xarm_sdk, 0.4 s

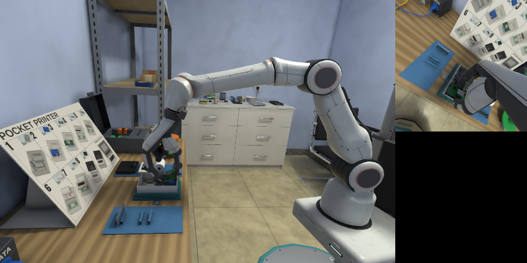R 683 -142 71, -34 5 -94, 93 -14 -34, 34, tips 21 38 177, 33 94 178, 9 94 178, -14 61 79, -31 60 72. Camera 741 499 426, -22 -93 -30, -98 22 4
arm.set_servo_cartesian([683.4, -142.0, 70.9, -160.1, -0.1, 81.1])
arm.set_gripper_position(215)
arm.move_thumb(20.8, 38.1, 176.7)
arm.move_index(33.5, 93.6, 177.9)
arm.move_middle(9.1, 94.2, 177.8)
arm.move_ring(-14.2, 61.2, 79.4)
arm.move_little(-31.3, 59.7, 72.2)

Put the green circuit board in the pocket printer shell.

arm.set_servo_cartesian([682.3, -141.3, 60.4, -160.0, -0.1, 81.2])
arm.set_gripper_position(122)
arm.move_thumb(21.8, 49.5, 174.2)
arm.move_index(32.7, 87.8, 176.4)
arm.move_middle(8.9, 89.4, 176.4)
arm.move_ring(-14.4, 61.5, 79.1)
arm.move_little(-30.8, 59.7, 72.3)
